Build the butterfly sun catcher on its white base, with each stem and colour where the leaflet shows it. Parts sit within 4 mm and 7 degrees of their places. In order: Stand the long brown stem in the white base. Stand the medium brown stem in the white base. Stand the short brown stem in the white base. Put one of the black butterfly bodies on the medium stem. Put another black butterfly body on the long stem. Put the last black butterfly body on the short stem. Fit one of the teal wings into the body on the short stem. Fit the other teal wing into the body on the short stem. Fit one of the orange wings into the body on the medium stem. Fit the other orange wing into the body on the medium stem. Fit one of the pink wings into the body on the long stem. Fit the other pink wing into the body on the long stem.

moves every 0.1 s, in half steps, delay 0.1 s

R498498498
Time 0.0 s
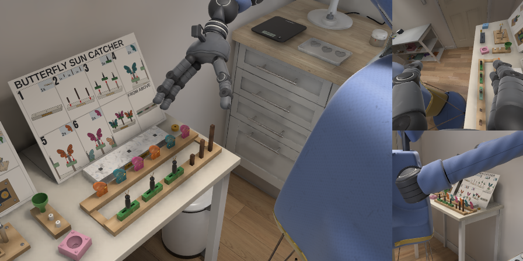C539 R506633450474551418420536548152t500408677i515590678m485590678e624570578

R498494498
R499486496e502490502
R499474496e502476502
R499460496e502464502
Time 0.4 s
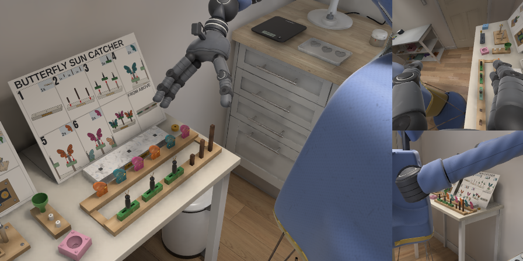C539 R506629450474551418420536548152t500408677i515590678m485590678e624567578

R499450496e504458501
R498446498e506456501
R500452498e506460501
R500458498e503464503
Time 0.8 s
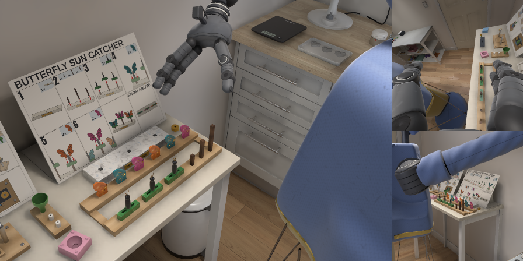C539 R506619450474551418420536548152t500408677i515590678m485590678e624558578

R499460496e502464502
R499458496e502464502
R499458496e502462502
R498458498e502462502
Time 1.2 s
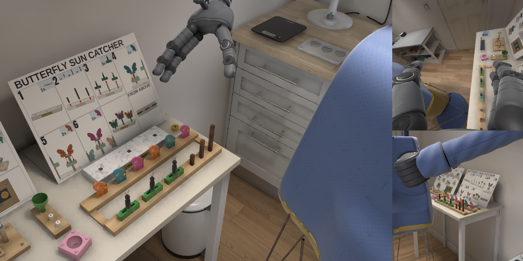C539 R506610450474551418420536548152t500408677i515590678m485590678e624549578

R498456498e502462502
R498456498e503460503
R499456496e503460503
R499458496e502462502
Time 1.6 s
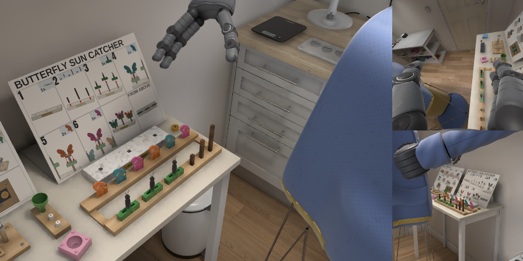C539 R506601450474551418420536548152t500408677i515590678m485590678e624540578

R499462496e502464502
R499470496e501468504
R499482496e501482504
hold
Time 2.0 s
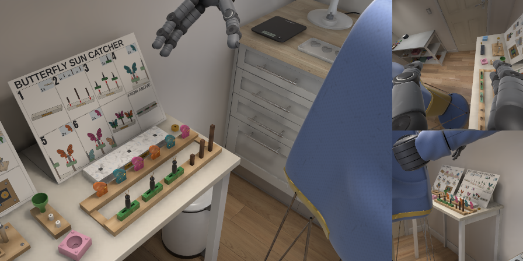C539 R506595450474551418420536548152t500408677i515590678m485590678e624533578

hold
hold
hold
hold
B498501500
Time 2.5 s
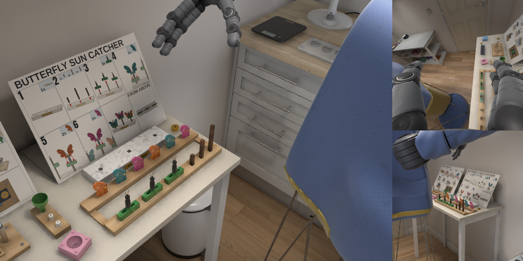C539 R506595450474551418420536548152t500408677i515590678m485590678e624533578

B492505501
B484511502
B476518503
R498498489 B469523504
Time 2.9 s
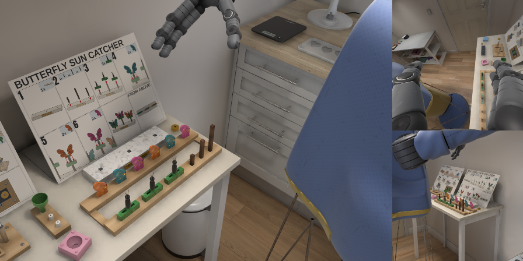C539 R505595444474551418420536547152t500408677i515590678m485590678e621532570

B462528504
B455532505
B450535506
B447538507
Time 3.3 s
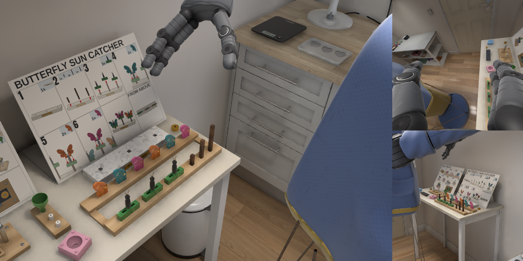C539 R502595421476551418419536546152t500408677i515590678m485590678e616532548

B445540507
B443541506
B444540506
B446538507
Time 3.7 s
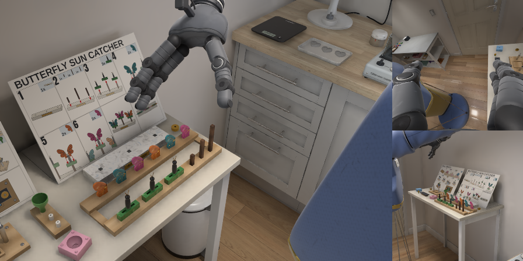C539 R497595390477551417418536545152t500408677i515590678m485590678e610533519

B449536506
B453533505
B459530505
B466525505
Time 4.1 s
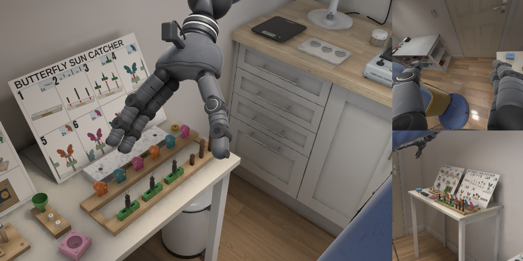C539 R495595362478551417417536544152t500408677i515590678m485590678e605533495

B473519503
B481513502
B490508501
hold
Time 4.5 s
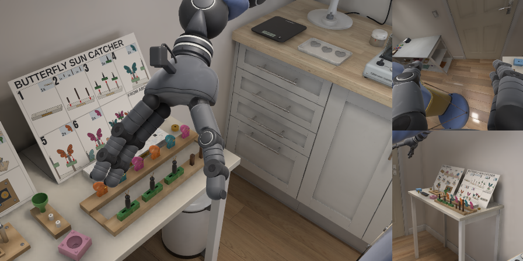C539 R493595348479551417417536543152t500408677i515590678m485590678e603533484

hold
hold
hold
hold
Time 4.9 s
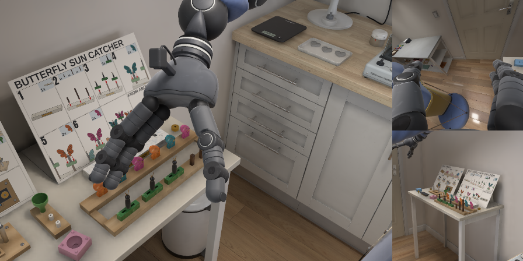C539 R493595349479551417417536543152t500408677i515590678m485590678e603533484

hold
R499500496
hold
hold
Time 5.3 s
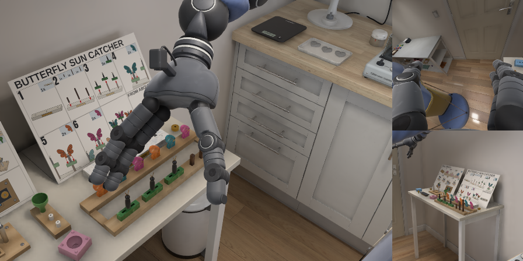C539 R493595348479551417417536543152t500408677i515590678m485590678e603533484

hold
R503504507504506501500t500504500i500496500m500496500
R506512520508512502500t500512500i500488500m500488500
R513524544512516502500
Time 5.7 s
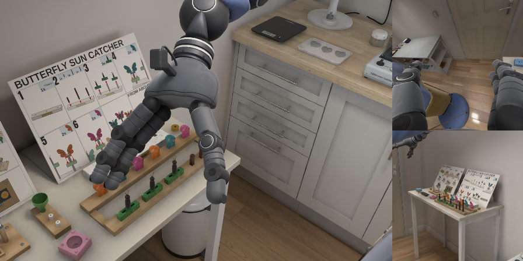C539 R493596350477553418418535546152t500411677i515587679m485587679e606531484

R519536563514520501500t500510499i500490499m500490499
R524546579516522501500t500507499i500490499m500490499
R525550585518524504500t500506500i500489500m500489500e579486513
R523550587520526504500t500506500i500488500m500488500e578484508
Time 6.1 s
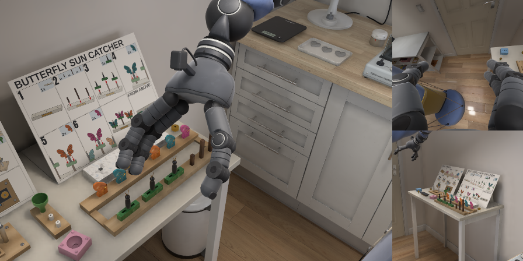C539 R498606368462560430427527563122t500425676i515570678m485570678e621529487

R523550585520528502500t500507500i500487500m500487500e573486505
R523550585520528502500t500508500i500488500m500488500
R524550587522528503500t500508500i500488500m500488500
R525552585522528503500t500508500i500488500m500488500
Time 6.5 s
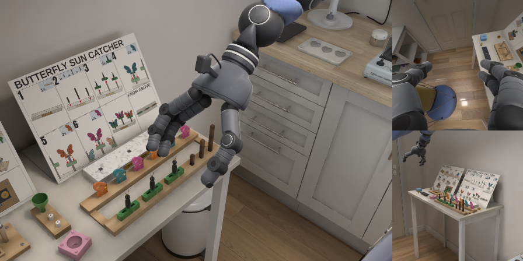C539 R502616385450567445439517577102t500433677i515557678m485557678e635527489

R523552585520528502500t500509500i500488500m500488500e551496501
R523552585520528500500t500509500i500488500m500488500e545496501
R523550585522528501500t500510500i500488500m500488500e540502502
R523550585522528503500t500509500i500488500m500488500e536510506
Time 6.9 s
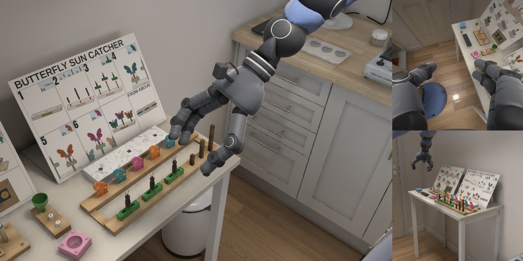C539 R508627404440572466456505590077t500444677i515543678m485543678e645528489

R523550587522530503500t500511500i500488500m500488500e531512507
R523552585520530502500t500512500i500488500m500488500e523514507
R521554584520528502500t500512500i500488500m500488500e517520508
R521552584522528503500t500512500i500495500m500495500e510522508
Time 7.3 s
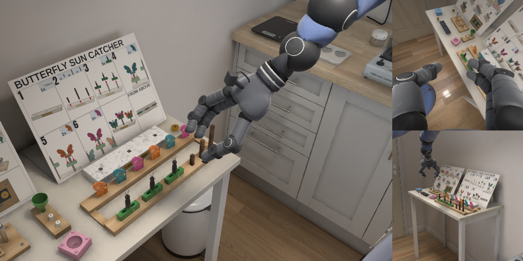C539 R513639424433574490475491596049t500457677i515528678m485528678e651531491

R523552585522530503500t500512500i500495500m500495500e506526509
R521552584520530502500t500512500i500497500m500497500e498526510
R521552584520530502500t500505500i500499500m500499500
R521552584522530503500t500507498i500492498m500492498
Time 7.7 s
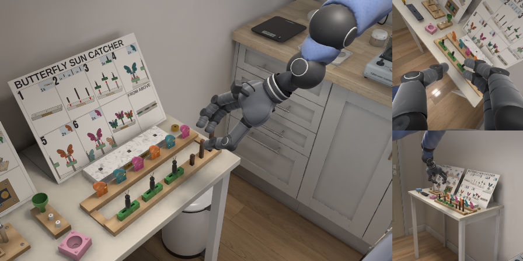C539 R518650444432572514496477597028t500472677i515522678m485522678e651536493

R521554584522528503500t500504500i500499500m500499500
R519554584520528502500t500507498i500496499m500496499e477536511
R519552584520530502500t500514496i500491497m500491497
R518548577520528502500t500501500i500500501m500500501
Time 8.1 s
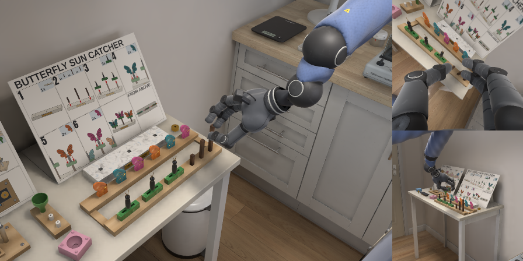C539 R523662463436567537515464592018t500478675i515519677m485519677e647544495

R516542569518524504500t500497502i500504501m500504501
R512532552514520503500
R507522534510514502500e484536509
R501510516506508499500e496530507
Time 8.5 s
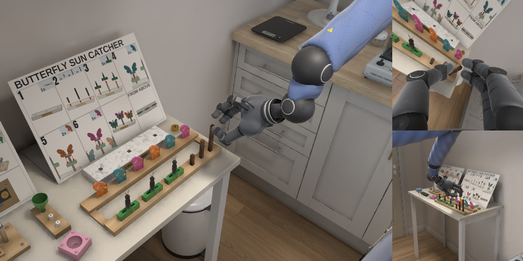C539 R527670477442561554530455584019t500478676i515520678m485520678e643551497

Re503518505
hold
hold
hold
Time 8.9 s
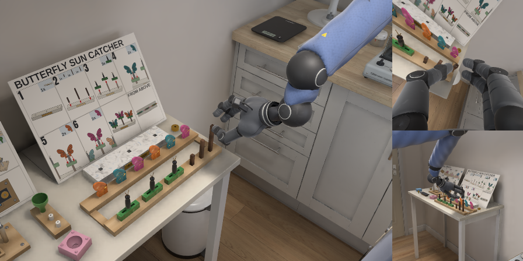C539 R527671479443561556532453583020t500478676i515521678m485521678e642553498

R499498496
R496502499502500500500
R489508502
R484516507502500502500
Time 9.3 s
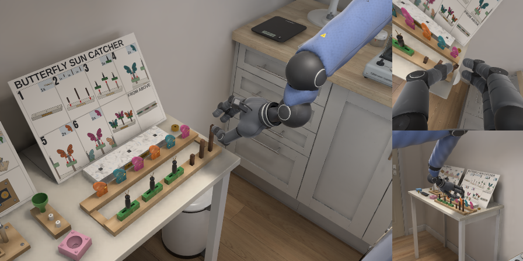C539 R526672479443560556532453582020t500478676i515521678m485521678e641554498

R479524512
R481526512t500505500i500496500m500496500
R483520511
R489512504t500505500i500496500m500496500
